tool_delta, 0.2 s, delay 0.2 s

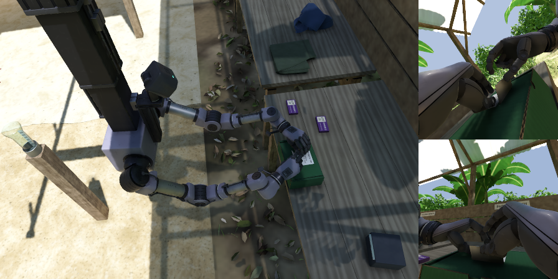R 274 1214 758, 49 34 80, 62 -78 -4, 27, tips 10 20 126, 22 62 125, 5 62 125, -11 40 66, -27 38 59. L 314 1251 788, 41 65 -64, -35 76 55, 8, tips 17 -37 124, 22 -60 125, 5 -60 125, -12 -60 121, -31 -61 109. Base. Camera 1346, -9 81 58, 99 11 0

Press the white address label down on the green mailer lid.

R505503496500501500486t506513498i500499500m500500500r500500500l500500499 L502514510499500500535t491534502i500500500m500500500r500499500l500500500
